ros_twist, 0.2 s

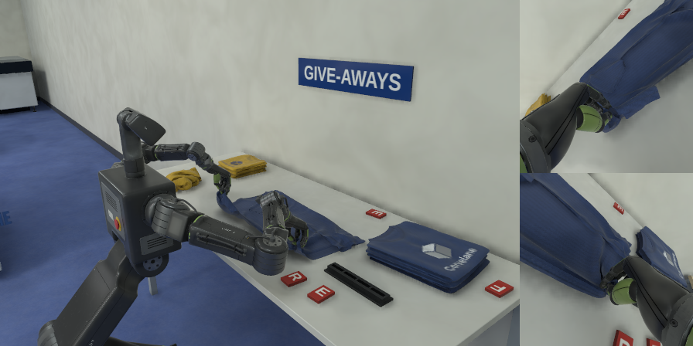R 486 -237 56, -2 0 -100, 100 -2 -2, 0, tips 10 55 117, 20 52 123, 2 63 128, -13 52 122, -28 53 110. L 454 215 126, -3 -1 -100, -99 16 2, 0, tips 16 -47 121, 22 -60 126, 2 -52 124, -13 -50 121, -28 -52 109. Base. Camera -373 -1313 828, 53 78 -34, 82 -57 -3

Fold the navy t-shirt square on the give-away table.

right_twist: {linear: {x: 0.030, y: -0.004, z: 0.016}, angular: {x: 0.00, y: 0.04, z: -0.04}}
right_gripper: {position: 0.000}
right_thumb: {thumb_x: 0.000, thumb_y: 0.000, thumb_z: 0.000}
right_index: {index_x: 0.000, index_y: 0.000, index_z: 0.000}
right_middle: {middle_x: 0.000, middle_y: 0.000, middle_z: 0.000}
right_ring: {ring_x: 0.000, ring_y: 0.000, ring_z: 0.000}
right_little: {little_x: 0.000, little_y: 0.000, little_z: 0.000}
left_twist: {linear: {x: 0.109, y: -0.005, z: 0.053}, angular: {x: 0.00, y: 0.05, z: 0.05}}
left_gripper: {position: 0.000}
left_thumb: {thumb_x: 0.000, thumb_y: 0.000, thumb_z: 0.000}
left_index: {index_x: 0.000, index_y: 0.000, index_z: 0.000}
left_middle: {middle_x: 0.000, middle_y: 0.000, middle_z: 0.000}
left_ring: {ring_x: 0.000, ring_y: 0.000, ring_z: 0.000}
left_little: {little_x: 0.000, little_y: 0.000, little_z: 0.000}
cmd_vel: {linear: {x: 0.000, y: 0.000}, angular: {z: 0.00}}
